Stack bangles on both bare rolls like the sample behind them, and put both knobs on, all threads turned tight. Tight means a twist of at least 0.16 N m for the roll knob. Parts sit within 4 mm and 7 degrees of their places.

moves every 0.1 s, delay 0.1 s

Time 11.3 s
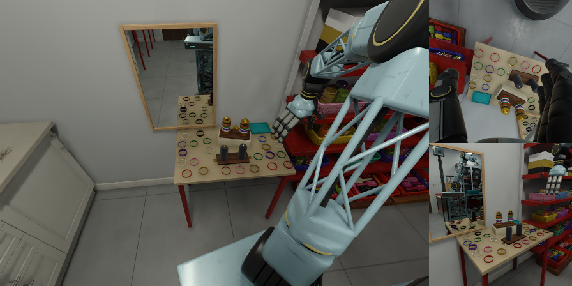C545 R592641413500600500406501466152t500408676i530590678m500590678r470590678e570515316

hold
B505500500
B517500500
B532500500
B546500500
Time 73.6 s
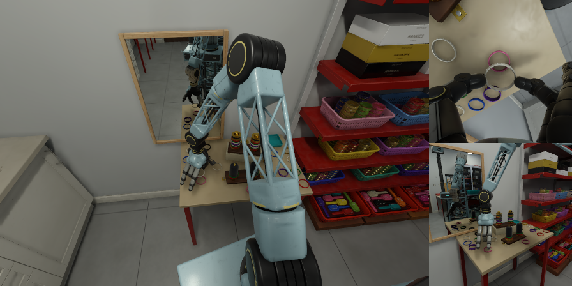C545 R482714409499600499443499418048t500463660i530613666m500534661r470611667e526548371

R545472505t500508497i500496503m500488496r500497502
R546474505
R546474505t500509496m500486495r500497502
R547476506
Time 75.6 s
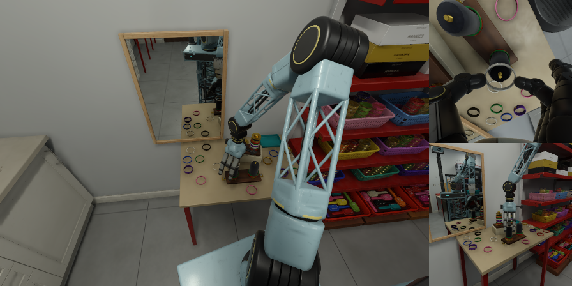C545 R528703414499600499443498418048t500463660i530596676m500534661r470596676e562538359

R500529500
R500531500
R500529500
R500526499
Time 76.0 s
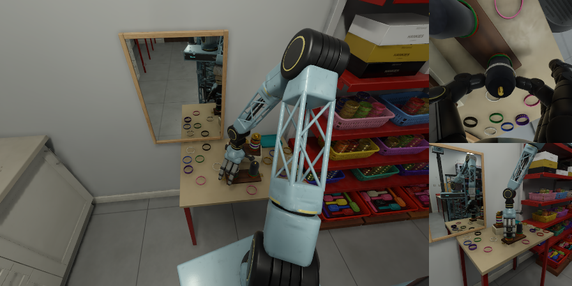C545 R528717414499600498443498418048t500463660i530596676m500534661r470596676e559547369

R500520499t500508497m500488496
R500515499t500501500m500499500
R500509500t500499500m500500501
R500504500m500501502
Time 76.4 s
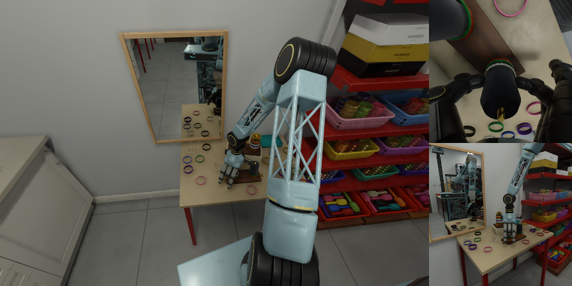C545 R529724414499600499443498418048t500463660i530596676m500534661r470596676e557552373

Rt500499502m500502503
Rt500499503m500502504
Rt500493510i500502499m500505509r500502499
Rt500492508i500515492m500507509r500515492
Rt500496504i500519489m500506507r500517490
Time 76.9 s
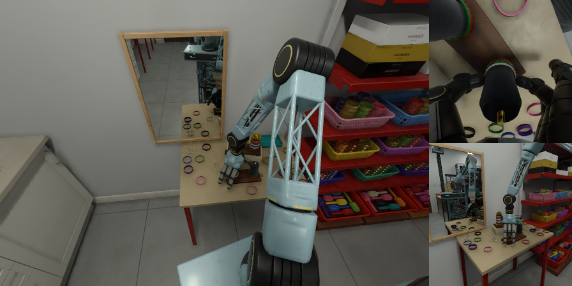C545 R528724414499600499443499418055t500460664i530596676m500538667r470596676e557552373

Rt500498501i500521486m500501501r500516490
R500494500t500501500i500515489r500513490
R500483500500499500500t500502498i500510492m500498498r500512490
R500469500500497500500t500503498i500506495r500509492e506479481
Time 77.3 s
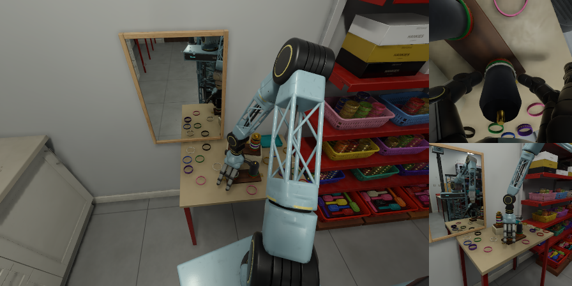C545 R528722414499600499443499418064t500455670i530620661m500542672r470616664e558550371

R500457500500494500500t500501499r500506495
R498451501500493500500
R498448502500493500500i500501499
R490458509499493500500t500502498m500499500
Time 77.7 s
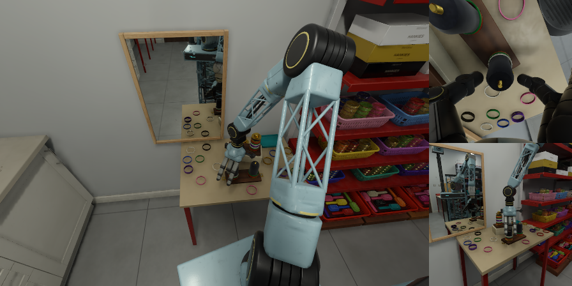C545 R528707414500600499449499414062t500457669i530624658m500542671r470624657e560541362

R478478520499492500500t500504500i500499501m500494499r500498502
R470504527499492500500t500501498i500501500m500499498r500501500
R468524528499492500500t500502500i500500501m500497499r500500501
R471536525500493500500t500505498i500495504m500492498r500494505
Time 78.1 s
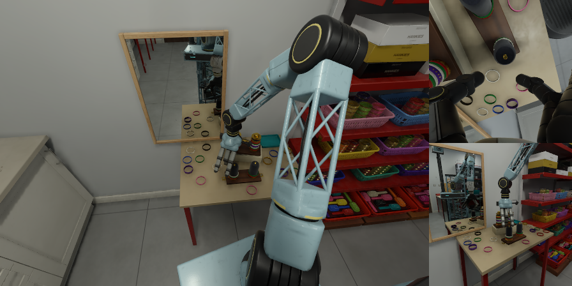C545 R521697421500600499459499409056t500459668i530624657m500538670r470624657e560539361

R473542523501493501500t500499499i500500499m500501498r500499500
R476543521501493501500t500499500i500501499m500499499r500501499
R479541518501493500500t500502499i500496503m500496498r500497503
R484536514501494500500t500498499i500502499m500503499r500502498
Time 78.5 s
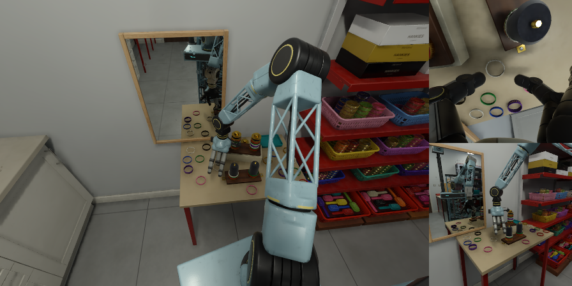C545 R510713431499600498468498405053t500460666i530623658m500536668r470622659e554555375

R489529508501496500500
R495519504
Rr500503497
Rr500503497
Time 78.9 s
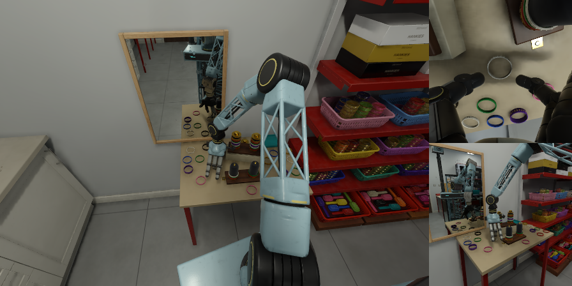C545 R505725435500600498474498403056t500459665i530625657m500539667r470620661e550565383

Rr500503497
R500500500r500503497
R500505500r500507494
R501514499
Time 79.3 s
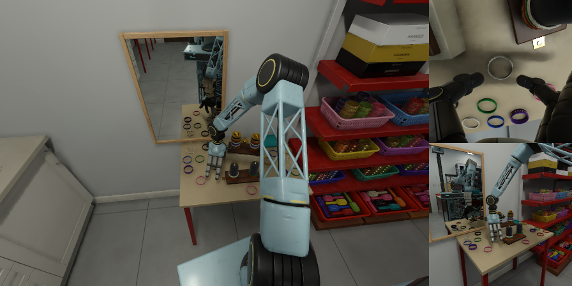C545 R505726435500600499474499403058t500458665i530625657m500539667r470617663e549566383

R501520498
R500521499r500503497
R500516499
R500512500
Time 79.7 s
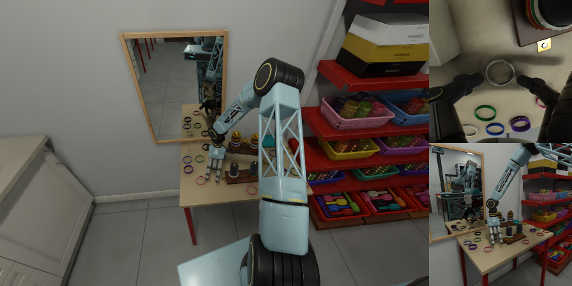C545 R505733435500600498474498403058t500458665i530625657m500539667r470624658e548571387

R500506501r500503497
Rt500499501
hold
R500503499t500502496m500496495r500503497
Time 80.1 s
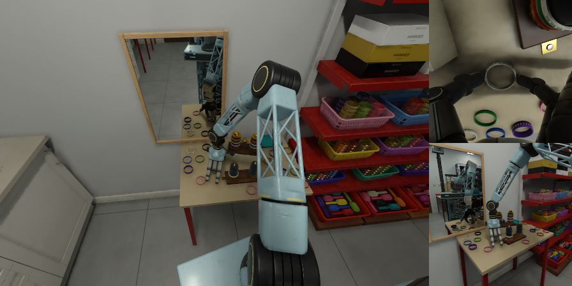C545 R505735435500600499474499403056t500460664i530625657m500539667r470622659e547571387

Rt500504494m500495493
Rm500495494
Rt500502501m500496501r500502498
Rt500501504i500497502m500496503r500501499
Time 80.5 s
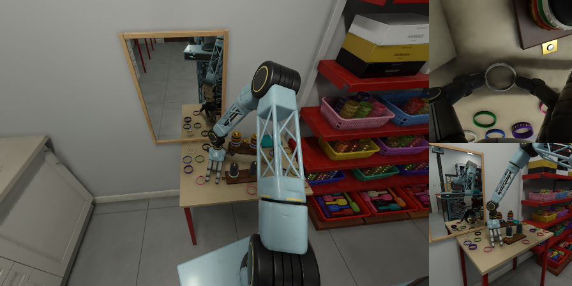C545 R505736435500600499474499403051t500462659i530625657m500536661r470622660e547572387

Rt500502502i500496503m500495500r500500499
R500501500i500497503m500496499r500500499
R500501500t500503499i500495504r500501499
R500499500
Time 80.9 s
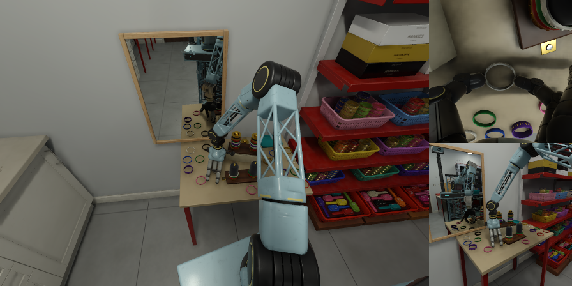C545 R505735435500600499474498403050t500462662i530621660m500534663r470618663e548572387

R500497500r500503497
R500495500
R500493500t500502498i500499501m500496498
R500487500t500503498i500498501r500504497
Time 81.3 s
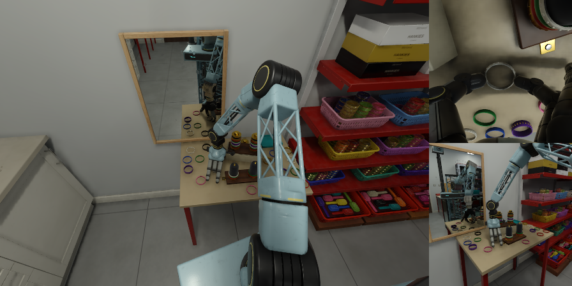C545 R505734435500600499474499403048t500463661i530617663m500534663r470615665e548571386

R500479499500501500500i500497502m500495498
R502469498500503500500t500504498i500497502m500493497r500504497
R504460495500505500500t500505498i500498502m500492497r500501499
R508454493500506500500i500497502m500491497
